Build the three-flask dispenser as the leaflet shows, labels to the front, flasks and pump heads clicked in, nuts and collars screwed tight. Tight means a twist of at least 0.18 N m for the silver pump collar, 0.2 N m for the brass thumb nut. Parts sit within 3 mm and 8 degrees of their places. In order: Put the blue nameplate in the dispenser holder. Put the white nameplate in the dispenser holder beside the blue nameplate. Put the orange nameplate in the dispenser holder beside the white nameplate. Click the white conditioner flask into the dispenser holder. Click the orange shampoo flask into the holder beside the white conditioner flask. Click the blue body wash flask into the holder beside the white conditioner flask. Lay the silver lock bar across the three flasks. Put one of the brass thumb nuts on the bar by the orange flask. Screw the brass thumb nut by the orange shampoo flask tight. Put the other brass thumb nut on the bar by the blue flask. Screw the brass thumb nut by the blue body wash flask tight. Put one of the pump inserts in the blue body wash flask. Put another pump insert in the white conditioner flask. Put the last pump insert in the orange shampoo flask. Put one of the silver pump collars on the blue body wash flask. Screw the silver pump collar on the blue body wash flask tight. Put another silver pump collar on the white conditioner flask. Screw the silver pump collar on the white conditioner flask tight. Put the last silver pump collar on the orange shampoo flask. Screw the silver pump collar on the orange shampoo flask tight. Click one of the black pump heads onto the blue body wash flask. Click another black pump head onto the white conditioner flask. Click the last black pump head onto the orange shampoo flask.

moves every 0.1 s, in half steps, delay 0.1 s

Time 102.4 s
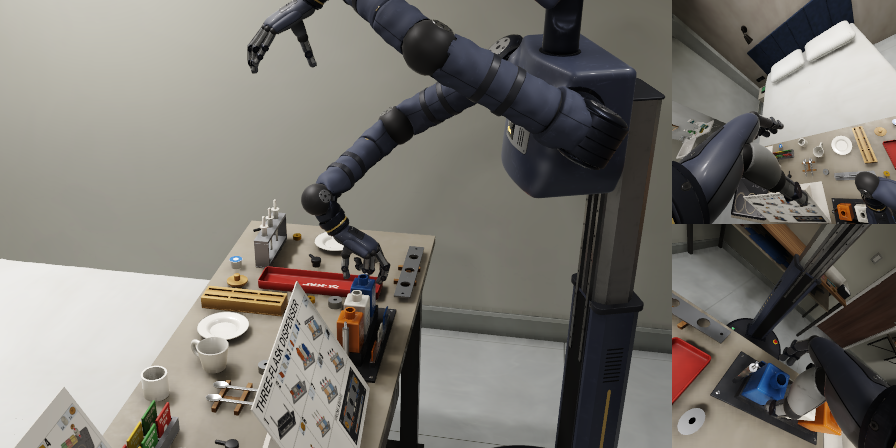C526 R513756706500600499597500476064t515507625i524586626m507586626r490540566l478540558e536686765 L473623689500600500599500513096t515512623i521394624m504394625r487393622l472396602e540600628

R520476538500536500500t500504500i500497500
R520496538501556498500t500503500m500498500
R518506531501574498500t501516498i499492499m500492498r500500498l501501498
R522516537500582500500t500503499i500498499m500498499r500500499l501500500
R527520549499582502500t500498500i500501500m500502500
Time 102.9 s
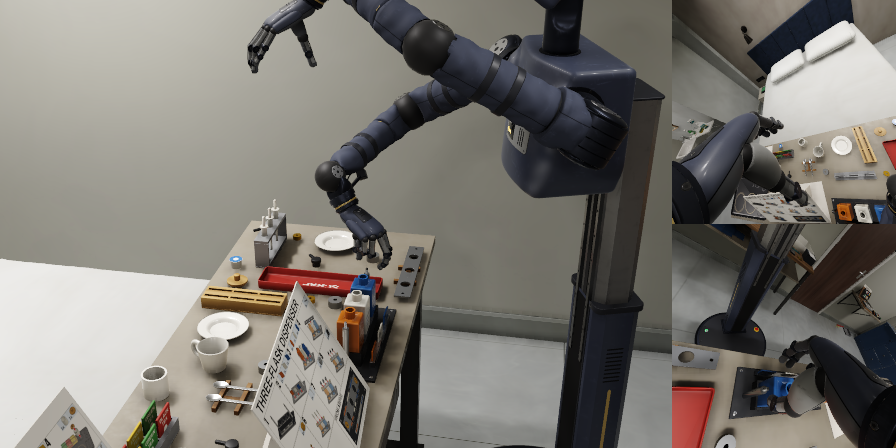C526 R518752715500600500574500433046t516517624i523579625m506578625r490541565l479539559e546683782 L473623689500600500599500513096t515512623i521394624m504394625r487393622l472396602e540600628

R530522554499582502500r500500501l500500501
R532524556500582500500e582460577
R532524556500582500500e575452566
R530522554499582502500e570448557
R529522553499578502500
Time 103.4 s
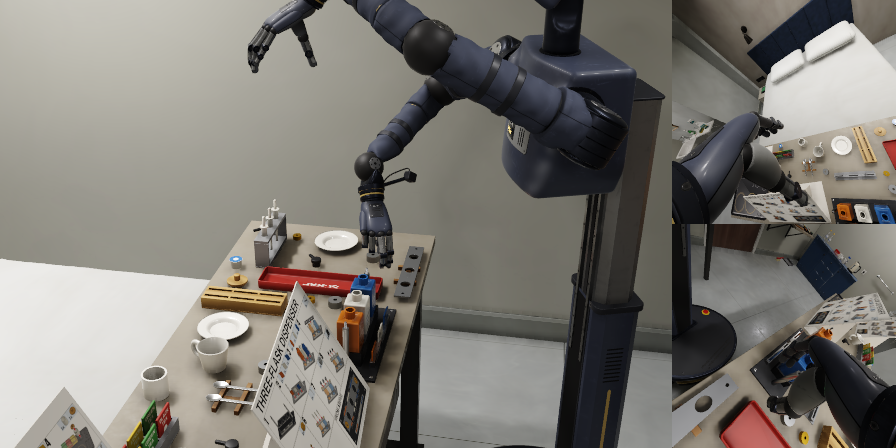C526 R526758730500600500505500400055t515512625i524582626m506582625r490541566l479539559e567675803 L473623690500600500599500513096t515512623i521394624m504394625r487393622l472396602e540600628

R528522550500574500500
R525518542500566500500e549474523
R521514534500556500500e554494514
R520514532500552500500e558504509
R518514534500552500500e560510506
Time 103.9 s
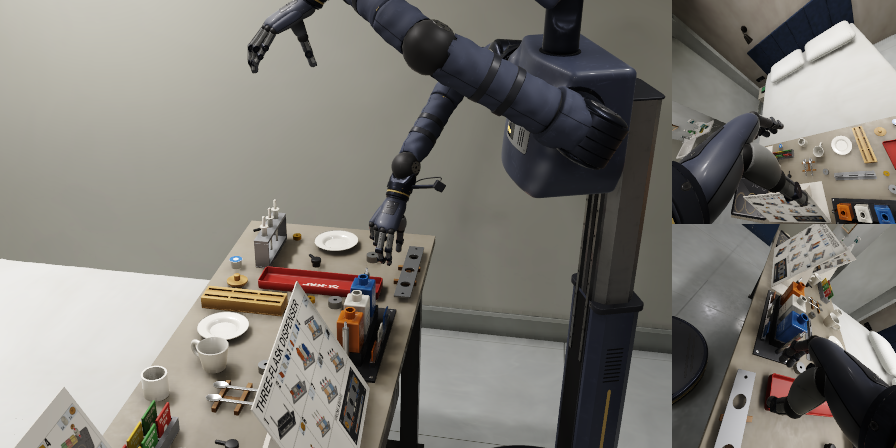C526 R533763742500600500446500416055t515512625i524582626m506582625r490541566l479539559e582666812 L473623689500600500599500513096t515512623i521394624m504394625r487393622l472396602e540600628

R518516534500552500500e567518501
R520516535502554501500e572522495
R522518539502562501500e588532488
R527520546500572500500e617550470
R529522553501580498500e636564447
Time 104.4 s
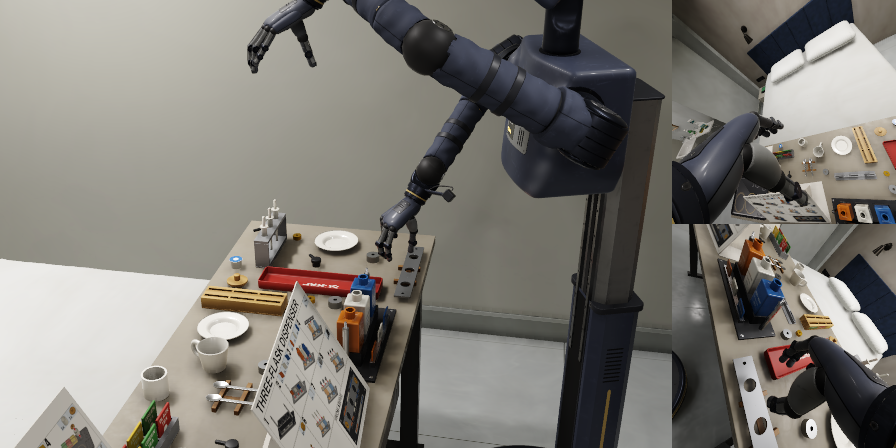C526 R538767752500600499411499455055t515512625i524582626m506582625r490541566l479539559e601671811 L472624689500600500599500513096t515512623i521394624m504394625r487393622l472396602e540600628

R530522551503582500500e633570426
R526524543503574500500
R522530537503560500500
R516536527501540498500
R510540513501518498500
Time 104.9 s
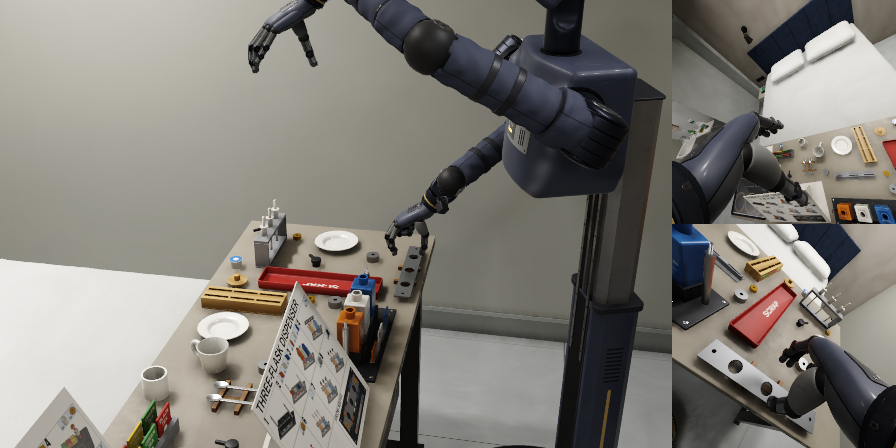C526 R545773764500600500402500518055t515512625i524582626m506582625r490541566l479539559e631686794 L473623689500600500599500513096t515512623i521394624m504394625r487393622l472396602e540600628

R502532504
R500516500500500500500
hold
R501500498
hold
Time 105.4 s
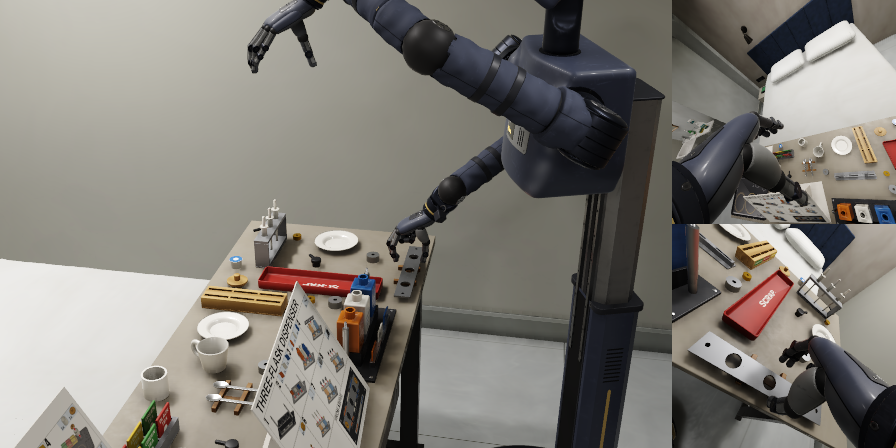C526 R545779765500600500403500522055t515512625i524582626m506582625r490541566l479539559e634691789 L473623690500600500599500513096t515512623i521394624m504394625r487393622l472396602e540600628

R501508498
R500526497
R501540496t500509500i500493500m500492500
R503542497t500512500i500488500m500488500
R501532498t500503500i500499500m500498500
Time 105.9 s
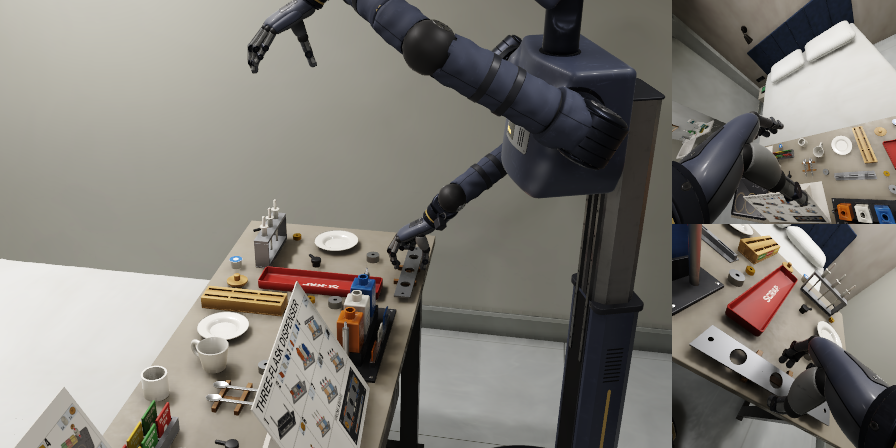C526 R546785765500600500403500522048t515516625i524579626m506578625r490541566l479539559e633694786 L473623689500600500599500513096t515512623i521394624m504394625r487393622l472396602e540600628

Rt500509498i500496499m500497499r500500499l500500499
Rt501516497i499494499m500494498r500500497l500500497
R500500500t501523494i499488498m499489497l501500497
Rt501520495r500500497
Rt502521495i499489498m499489497r500500497l501501498
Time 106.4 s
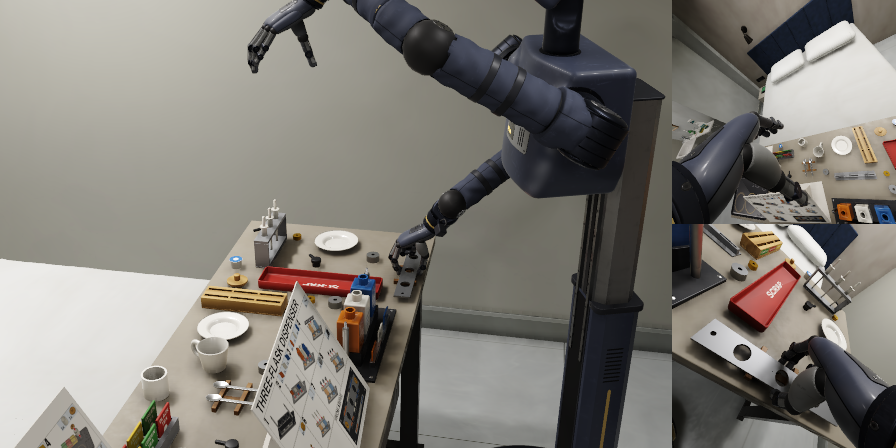C526 R546788765500600500403500522037t515522624i524574625m506574625r490540563l479539557e633696784 L473623689500600500599500513096t515512623i521394624m504394625r487393622l472396602e540600628

Rm500489497l500500498
Rr500500497l500500498
Rr500500497l500500498
R500490500
R500470500r500501497l500501498
R498446499e506472526
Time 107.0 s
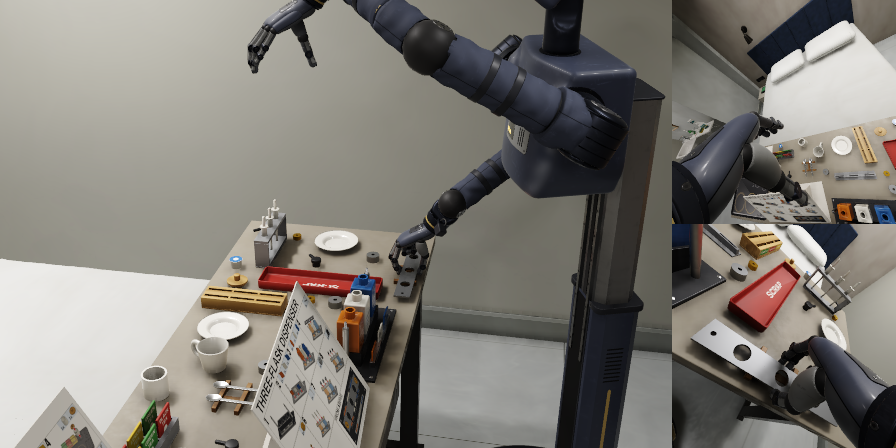C526 R546787765500600500403500522036t515522624i523574625m506574625r490540559l479540553e633696784 L473623689500600500599500513096t515512623i521394624m504394625r487393622l472396602e540600628

R500426494e506462534
R496416486t501521495r499501499l500501499e503462534
R490414478e498470527
R483420467e489486519
R478428455500500500500r500501499l500501499e482504509
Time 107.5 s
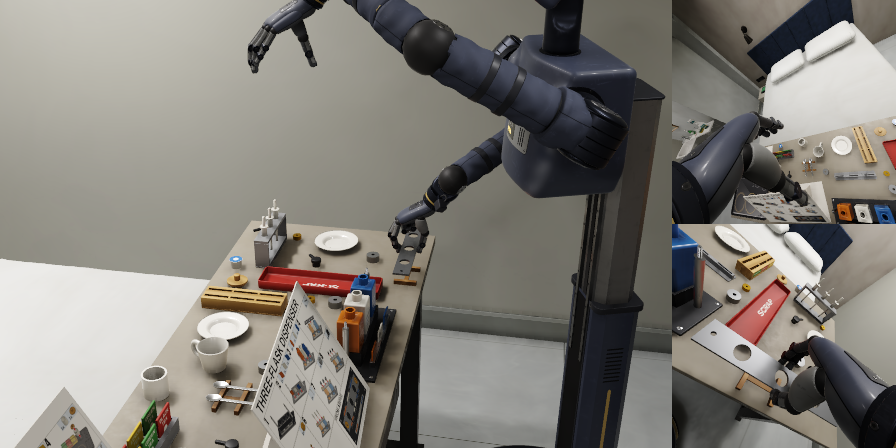C526 R545768762500600500403500522036t515522624i523574625m506574625r490542557l478541551e634687792 L473623689500600500599500513096t515512623i521394624m504394625r487393622l472396602e540600628

R472438440e473526495
R465448426e461550478
R459462413500502500500e449572455
R452474399e439588433
R448482391
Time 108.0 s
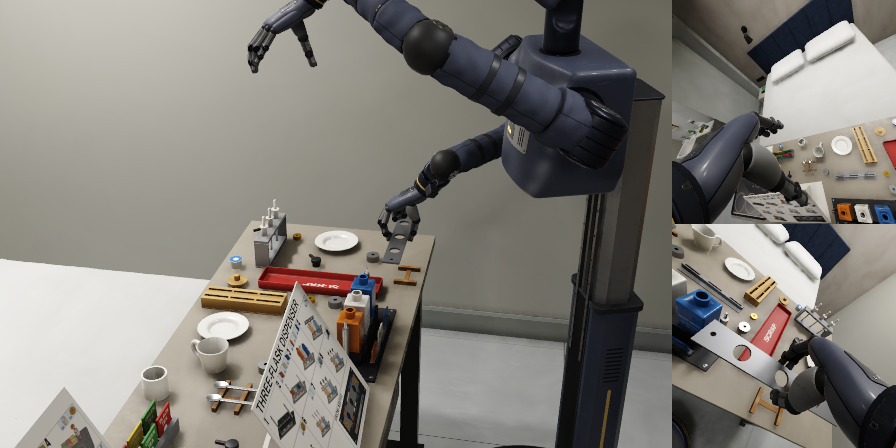C526 R538753747500600500403500523036t515522624i523574625m506574625r490543556l478542551e625697787 L473623689500600500599500513096t515512623i521394624m504394625r487393622l472396602e540600628

R447488390
R447490390
R448490391
R448490391
R447490390e417528409
